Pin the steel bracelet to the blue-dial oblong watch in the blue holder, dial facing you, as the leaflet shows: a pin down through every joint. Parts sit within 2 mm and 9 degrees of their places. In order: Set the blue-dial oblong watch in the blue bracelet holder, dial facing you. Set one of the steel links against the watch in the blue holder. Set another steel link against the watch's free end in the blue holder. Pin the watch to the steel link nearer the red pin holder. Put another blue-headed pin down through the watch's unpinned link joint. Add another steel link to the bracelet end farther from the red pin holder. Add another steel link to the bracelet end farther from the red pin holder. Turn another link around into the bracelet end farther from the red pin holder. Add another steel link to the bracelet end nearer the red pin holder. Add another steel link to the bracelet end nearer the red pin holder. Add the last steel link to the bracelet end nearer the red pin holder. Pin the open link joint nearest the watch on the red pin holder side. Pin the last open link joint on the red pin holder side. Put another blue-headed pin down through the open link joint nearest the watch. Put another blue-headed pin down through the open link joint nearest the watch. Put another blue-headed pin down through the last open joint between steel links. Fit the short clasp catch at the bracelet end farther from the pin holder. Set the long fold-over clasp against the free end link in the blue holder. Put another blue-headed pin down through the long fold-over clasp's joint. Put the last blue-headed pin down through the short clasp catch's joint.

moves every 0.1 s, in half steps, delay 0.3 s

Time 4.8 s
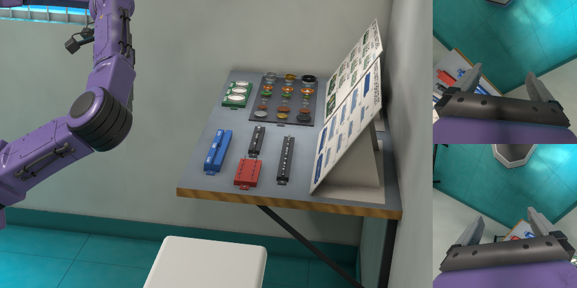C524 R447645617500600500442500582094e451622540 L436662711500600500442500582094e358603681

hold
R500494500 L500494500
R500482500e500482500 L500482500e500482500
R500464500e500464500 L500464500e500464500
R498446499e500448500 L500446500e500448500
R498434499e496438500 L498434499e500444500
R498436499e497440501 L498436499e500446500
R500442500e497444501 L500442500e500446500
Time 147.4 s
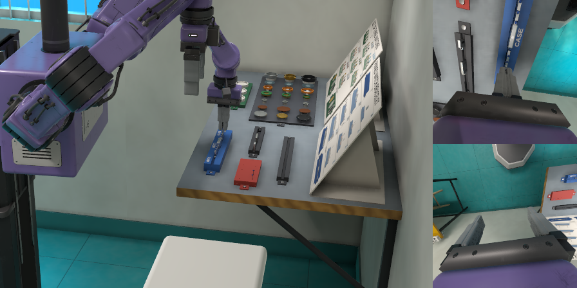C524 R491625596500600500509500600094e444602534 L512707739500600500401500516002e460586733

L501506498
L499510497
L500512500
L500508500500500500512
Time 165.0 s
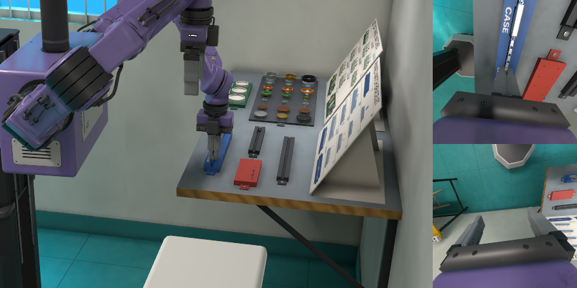C524 R491625596500600500509500600094e444601534 L505713699500600500599500484005e466608754

L499494497
L500478500
L503460499e481490509
L512456488e489488500
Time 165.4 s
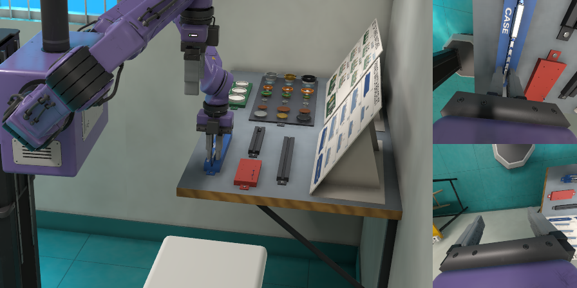C524 R491625596500600500509500600094e444601534 L505713699500600500599500484014e466608754

L525464472
L545478450
L563490429
L576496413
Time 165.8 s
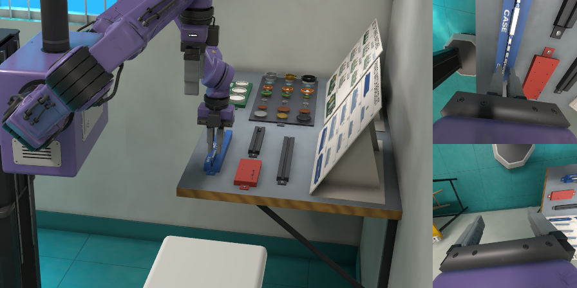C524 R491625596500600500509500600094e444602534 L506707698500600500599500484014e463606755

L582500404
L578502407e565520413
L571504415e555526421
L554514434
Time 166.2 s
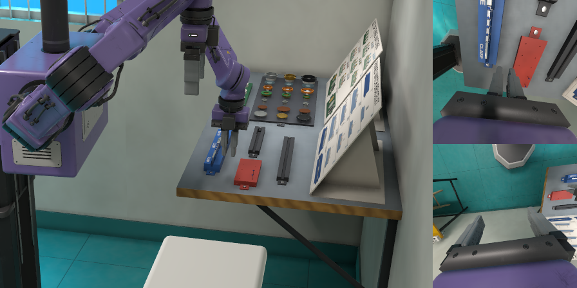C524 R491625596500600500509500600094e444602534 L516705687500600501599500484014e472604744

L539522454
L521528476
L510528491
L503520499
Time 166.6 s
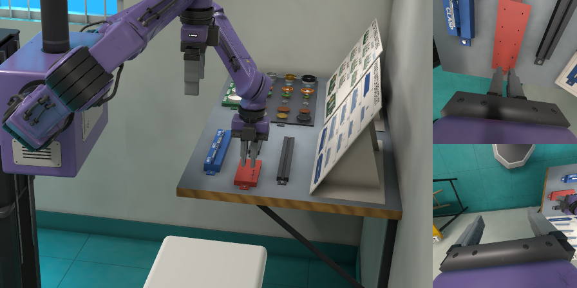C524 R491625596500600500509500600094e444602534 L528706673499600501599501483014e482608730

hold
hold
hold
hold
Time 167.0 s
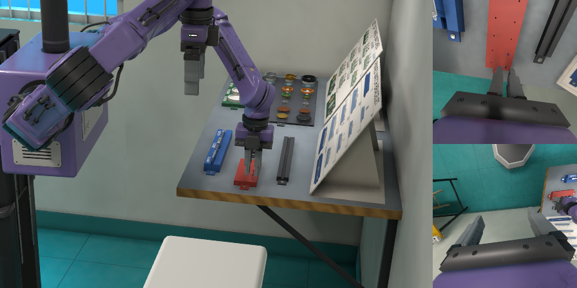C524 R491625596500600500509500600094e444602534 L530710671500600500599500484014e485611726

L500508500
L500514500
L500516500
L500512500
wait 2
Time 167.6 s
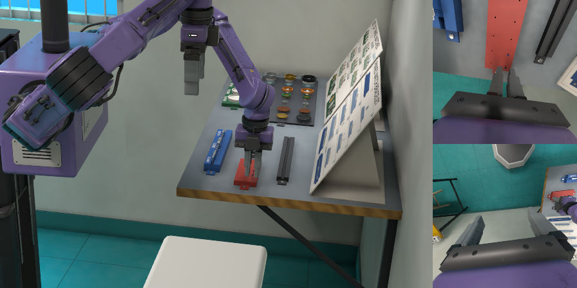C524 R491625596500600500509500600094e444602534 L530712671500600500599500484014e485612726

hold
L500500500500500500486
hold
hold
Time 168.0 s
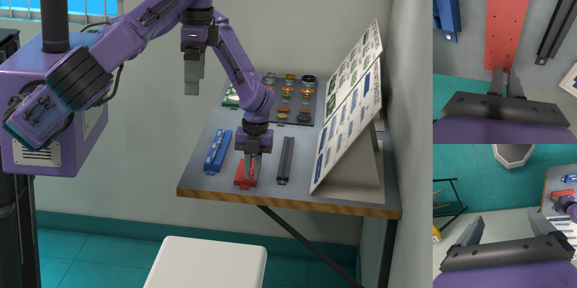C524 R491625596500600500509500600094e444602534 L530713671500600500599500484014e486612726

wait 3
L499480502
L498460504
L489440515
L475436528e466466544
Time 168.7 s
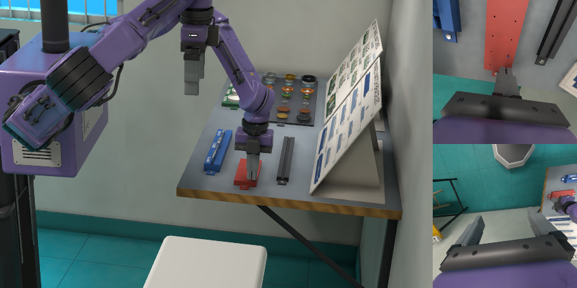C524 R491625596500600500509500600094e444602534 L530713671500600500599500484002e486612726

L455450555
L438472576
L425490594
L418498600
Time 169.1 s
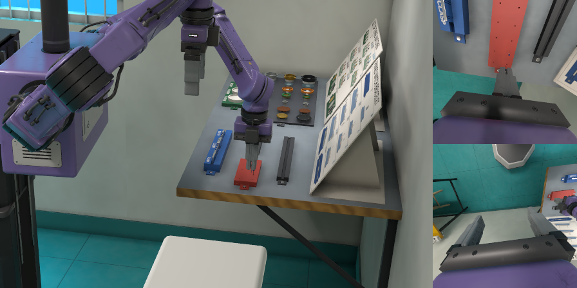C524 R491625596500600500509500600094e444602534 L528705673500600500599500484002e482608729

L420502596
L427506586e428510587
L444508565
L459508546
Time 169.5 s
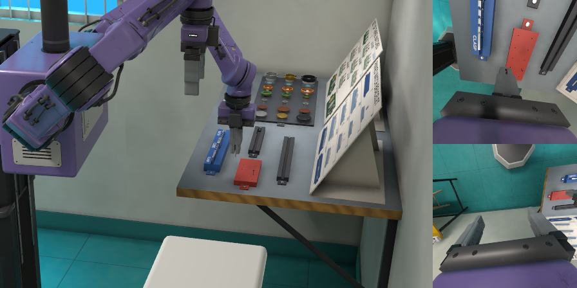C524 R491625596500600500509500600094e444602534 L517701687501600500599499484002e472604744

L478508526
L491510511
hold
hold
